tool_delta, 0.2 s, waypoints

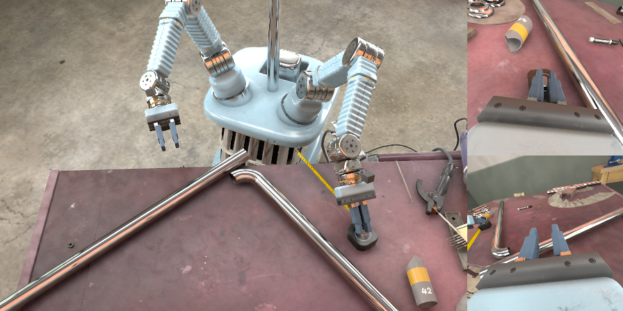R -234 1054 841, 26 13 -96, -96 0 -27, 28. L 295 1147 604, 19 50 -85, -98 0 -22, 13. Camera 1202, -4 80 60, 100 5 0

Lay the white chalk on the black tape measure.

R500500500500500500500 L499501499500500500497
